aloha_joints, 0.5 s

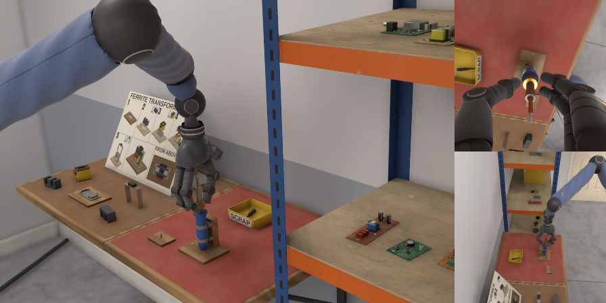R joints 126 42 -131 115 -66 17 -43, 696 -279 152, 0 0 -100, -94 -35 0, 37, tips 0 -30 176, 15 29 178, -15 29 178. Torso joints 582. Base. Camera 90 -1566 800, 45 83 -34, 86 -50 -7
[2.206, 0.729, -2.286, 2.015, -1.144, 0.300, -0.744, 0.24, 0.000, -0.030, 0.176, 0.015, 0.029, 0.178, -0.015, 0.029, 0.178, 0.582, 0.000, 0.000, 0.000]

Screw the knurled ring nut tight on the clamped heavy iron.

[2.254, 0.695, -2.366, 2.020, -1.075, 0.321, -1.657, 0.24, 0.000, -0.030, 0.177, 0.015, 0.029, 0.179, -0.015, 0.029, 0.178, 0.581, 0.000, 0.000, 0.000]
